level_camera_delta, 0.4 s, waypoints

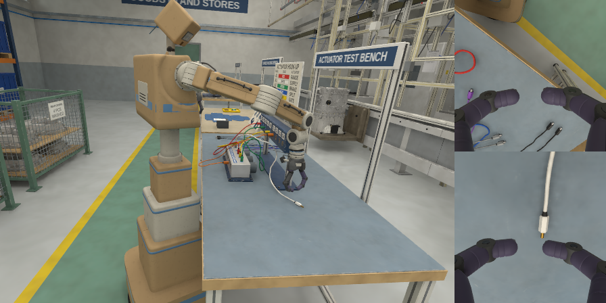R 315 479 954, 7 99 -12, 84 1 54, 25, tips 0 -21 130, 0 20 131. L -196 310 1698, 0 100 0, -73 0 68, 22, tips 0 19 130, 0 -19 131. Base. Camera 550, 2 32 95, 100 -5 0

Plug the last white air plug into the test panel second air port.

R523527508501499499500t500500500i500500500 L500500500500500500500t500500500i500499500 B500499500
